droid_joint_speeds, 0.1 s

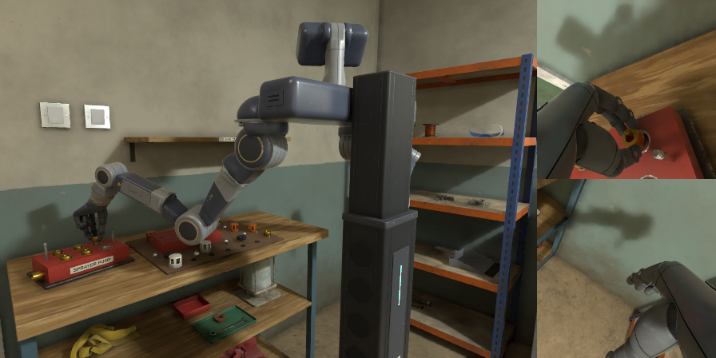R joints 95 50 -17 69 52 -104 -64, 231 -663 114, 0 0 -100, 100 0 0, 96, tips 15 -12 123, 21 106 124, 4 106 125, -13 107 122, -28 104 102. L joints 21 48 12 66 -3 -76 -10, 613 459 83, 0 0 -100, -92 -38 0, 17, tips 15 -30 124, 24 -62 126, 6 -62 125, -10 -43 56, -22 -42 51. Torso joints 575. Base. Camera -487 698 398, 74 -66 -13, -67 -74 0

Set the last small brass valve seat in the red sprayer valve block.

[0.00, 0.00, 0.00, 0.00, 0.00, 0.00, 0.00, 0.00, 0.000, 0.000, 0.000, 0.000, 0.000, 0.000, 0.000, 0.000, 0.000, 0.000, 0.000, 0.000, 0.000, 0.000, 0.000, -0.01, -0.04, 0.00, 0.02, 0.00, 0.02, 0.01, 0.98, 0.000, 0.000, 0.000, 0.000, 0.000, 0.000, 0.000, 0.000, 0.000, 0.000, 0.000, 0.000, 0.000, 0.000, 0.000, 0.000, 0.000, 0.000, 0.00]
